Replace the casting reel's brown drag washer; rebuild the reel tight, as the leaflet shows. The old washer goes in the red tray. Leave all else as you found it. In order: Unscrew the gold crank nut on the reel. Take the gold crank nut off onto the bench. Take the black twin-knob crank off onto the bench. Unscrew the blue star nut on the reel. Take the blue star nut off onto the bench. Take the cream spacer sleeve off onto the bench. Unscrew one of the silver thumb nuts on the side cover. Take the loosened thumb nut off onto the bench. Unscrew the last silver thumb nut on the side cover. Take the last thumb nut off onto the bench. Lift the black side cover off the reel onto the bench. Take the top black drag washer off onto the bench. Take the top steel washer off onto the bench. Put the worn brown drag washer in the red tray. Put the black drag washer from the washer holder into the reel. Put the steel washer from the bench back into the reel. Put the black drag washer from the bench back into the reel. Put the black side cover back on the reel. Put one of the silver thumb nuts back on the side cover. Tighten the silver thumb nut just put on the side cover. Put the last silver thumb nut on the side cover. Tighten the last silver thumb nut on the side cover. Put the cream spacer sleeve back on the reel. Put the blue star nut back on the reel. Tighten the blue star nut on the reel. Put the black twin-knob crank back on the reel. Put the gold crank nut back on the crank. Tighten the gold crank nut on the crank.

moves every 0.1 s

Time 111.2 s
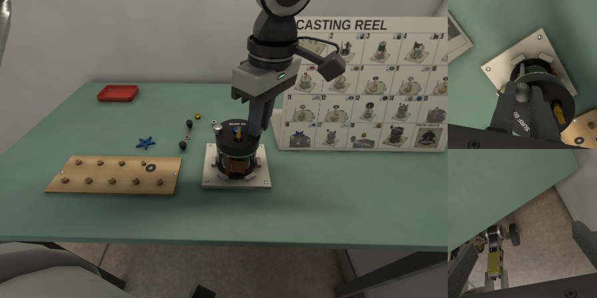C544 R617531278500600500593500463110e624504212 L517556319500600500436500423016e447484311 E522545

L500500500500466500500
hold
hold
L500500500500504500500
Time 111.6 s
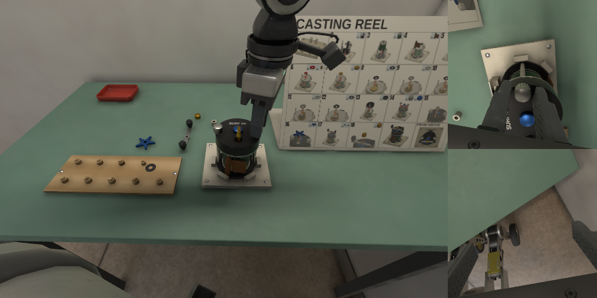C544 R617531278500600500593500463110e624504212 L517555319500600500461500408026e448482310 E522545

L500500500500524500500e499504504
L500500500500547500500
L500500500500557500500
L500501500500558500500e497514508
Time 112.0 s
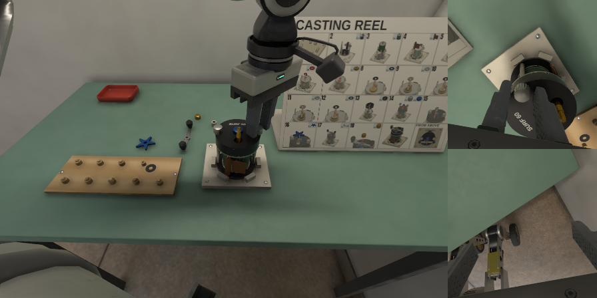C544 R617531278500600500593500463110e624504211 L517556319500600500417500444026e447487313 E522545

L500500500500558500500
L500500500500558500500
L500500501500558500500e498511506
L500500500500558500500
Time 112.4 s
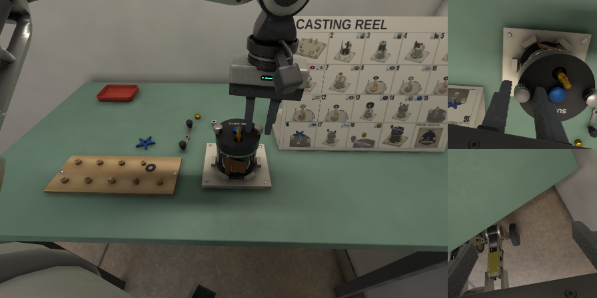C544 R617531278500600500593500463110e624504211 L517556319500600500404500528026e446492316 E522545

L500500500500558500500
L500501500500558500500e499511505
L500500500500558500500
L500500500500558500500
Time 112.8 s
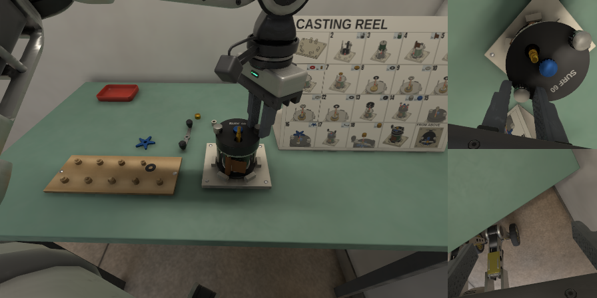C544 R617531278500600500593500463110e624504212 L517555319500600500461500592026e445497318 E522545

L500500500500558500500e500509504
L500500500500558500500
L500500500500558500500
L500501500500558500500e500509503
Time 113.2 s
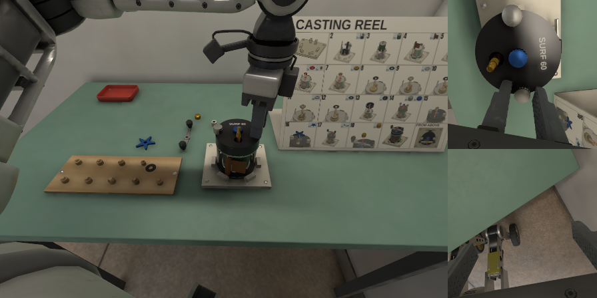C544 R617531278500600500593500463110e624504212 L517556319500600500546500589026e445502320 E522545

L500500500500558500500
L500499500501558500500
L500500500500558500500e500506502
L500501500500558500500
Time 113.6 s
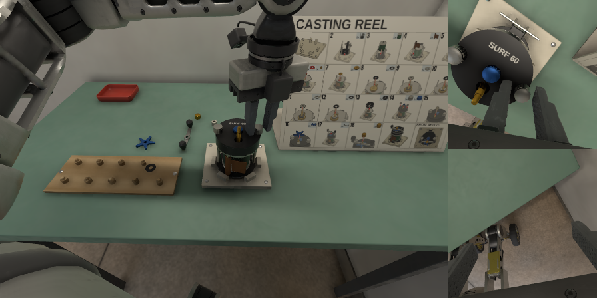C544 R617531278500600500593500463110e624504212 L517556319500600500598500522026e445505321 E522545

L500500500500558500500
L500500500500559500500e501508502
L500500500500559500500
L500500500500558500500e501507502
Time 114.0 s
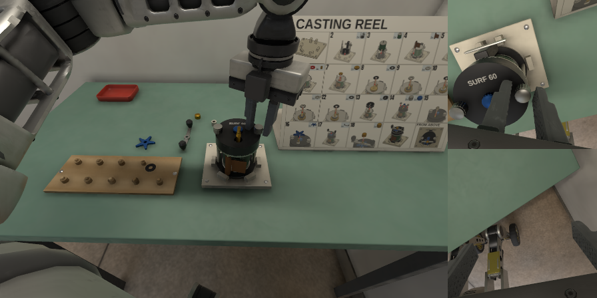C544 R617531278500600500593500463110e624504212 L517555319500600500579500438026e446509322 E522545

L500500500500558500500
L500500500500554500500e500505501
L500501500500534500500
hold
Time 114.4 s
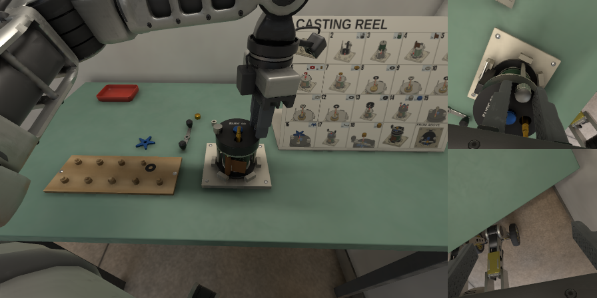C544 R617531278500600500593500463110e624504212 L517556319500600500518500402026e446511323 E522545

hold
hold
L500500500500500500474
hold
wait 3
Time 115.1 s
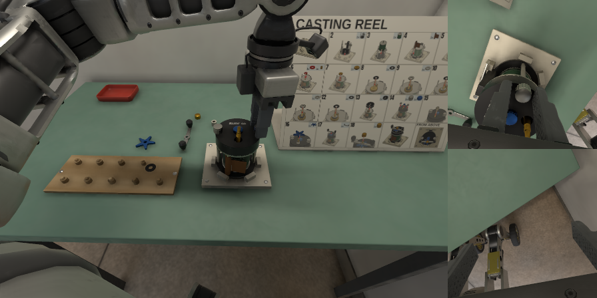C544 R617531278500600500593500463110e624504212 L517556319500600500516500401026e446511323 E522545

hold
L500500500
hold
L500500500500496500500
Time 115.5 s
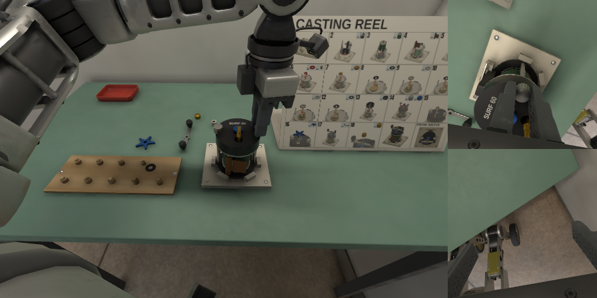C544 R616531278500600500593500463110e624504212 L517556319500600500517500401016e446511323 E522545

L500500500500476500500
L500500500500454500500e498494499
L499500500500444500500
L499500500500442500500
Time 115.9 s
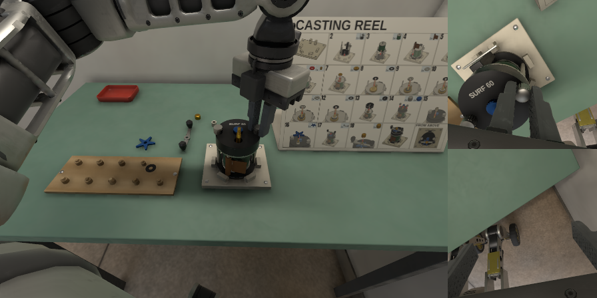C544 R616531278500600500593500463110e624504212 L517556319500600500575500434016e446510323 E522545

L499500500500442500500e498490497
L500500500500442500500
L500500500500441500500
L499500500500441500500
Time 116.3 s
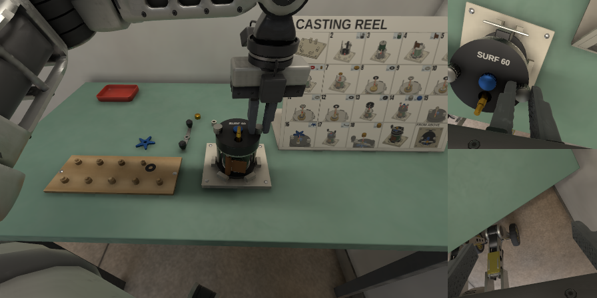C544 R617531278500600500593500463110e624504212 L517556319500600500599500516016e445506322 E522545

L499500500500442500500e499490497
L499500500500442500500
L500500500500442501500
L500500500500442501500e501489496
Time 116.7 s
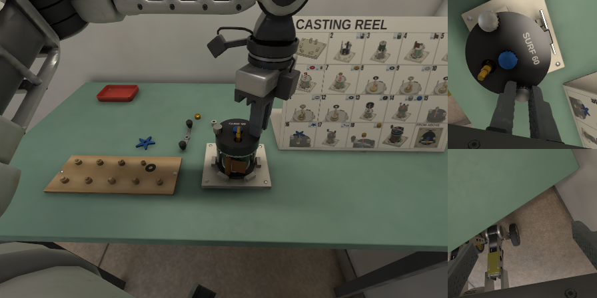C544 R616531278500600500593500463110e624504212 L517556319500600500551500586016e445503321 E522545

L500500500500442500500
L499500500500442500500
L499500500500442500500e501489496
L500500500500442501500
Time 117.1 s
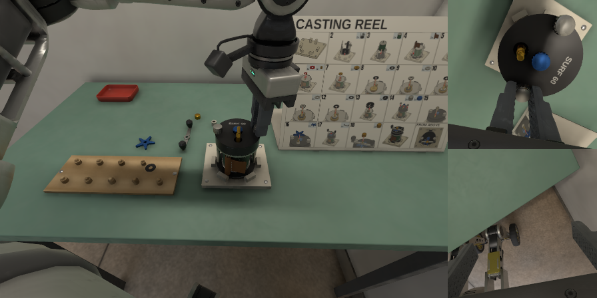C544 R616531278500600500593500463110e624504212 L517556319500600500466500594016e445498319 E522545

L500500500500442501500e502487495
L500500500500441500500
L500500500500441500500e501487494
L500500500500442500500
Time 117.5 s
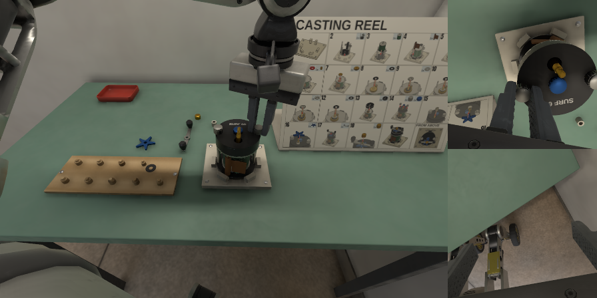C544 R617531278500600500593500463110e624504211 L517556319500600500406500533016e446493317 E522545

L500500500500442500500
L500500500500442500500e502486492
L500500500500442500500
L500500500500442500500
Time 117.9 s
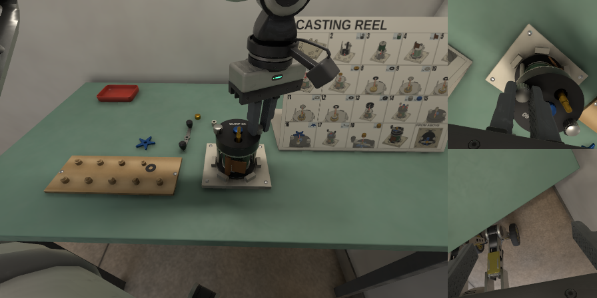C544 R617531278500600500593500463110e624504212 L517556319500600500414500449016e446487314 E522545

L500500500500442500500e504485490
L500500500500446500510
L500500500500466500500
hold
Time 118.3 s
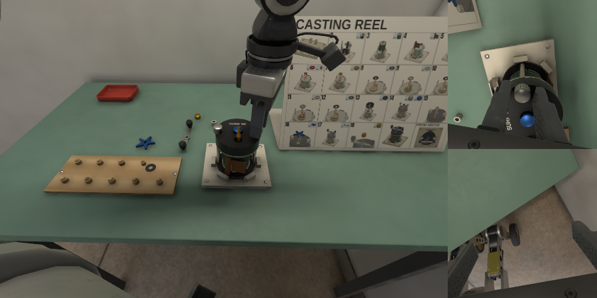C544 R617531278500600500593500463110e624504212 L517556319500600500461500408026e448482310 E522545

hold
L500499500500504501500
L500500500500524501500
L500500500500547500500e497511507
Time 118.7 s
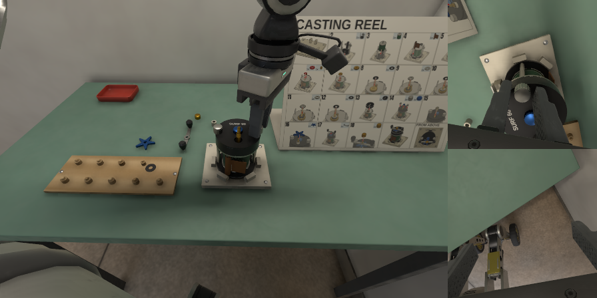C544 R616531278500600500593500463110e624504212 L517556319500600500439499421026e448483311 E522545

L500500500500557499500
L500500500500558500500
L500500500500558500500e498512508
L500500501500558500500
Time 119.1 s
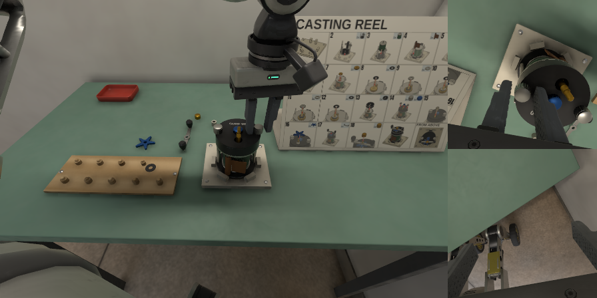C544 R616531278500600500593500463110e624504212 L517555319500600500400500496026e446489315 E522545

L500500500500558500500
L500501500500558500500e498512506
L500500500500558500500
L500500500500558500500e499510504
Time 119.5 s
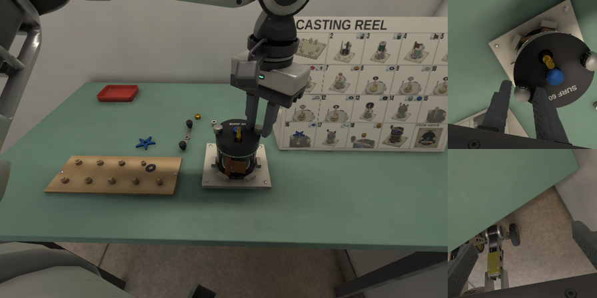C544 R617531278500600500593500463110e624504212 L517556319500600500433500574026e445495318 E522545

L500500500500558500500
L500500500500558500500
L500500500500558500500e500509504
L500500500500558500500
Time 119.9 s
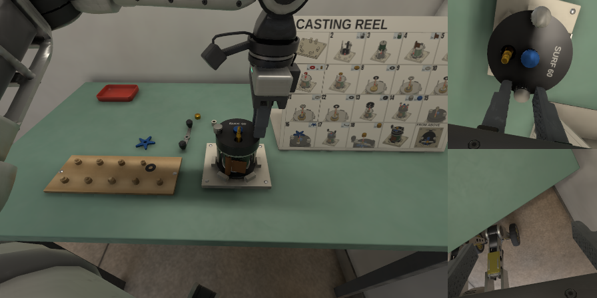C544 R616531278500600500593500463110e624504212 L517555319500600500515500599026e445500319 E522545

L500500500500558500500
L500501500500558500500e500508503
L500500500500558500500
L500500500500558500500
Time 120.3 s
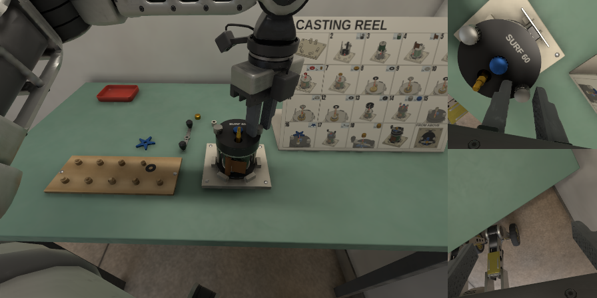C544 R617531278500600500593500463110e624504212 L517556319500600500586500552026e445504321 E522545

L500500500500558500500e500507502
L500500500500558500500
L500500500500558500500
L500501500500558500500e500507502
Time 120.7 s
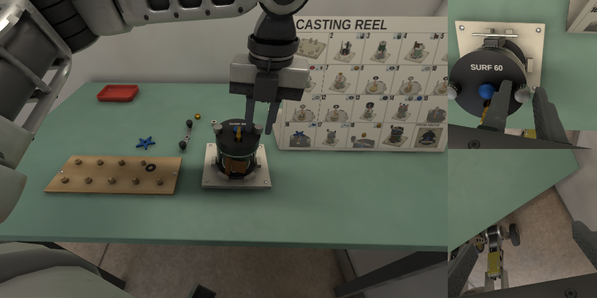C544 R617531278500600500593500463110e624504212 L517556319500600500595500467026e446508322 E522545

L500500500500559500500
L500499500500559500500
L500500500500558500500e500508502
L500500500500554499500
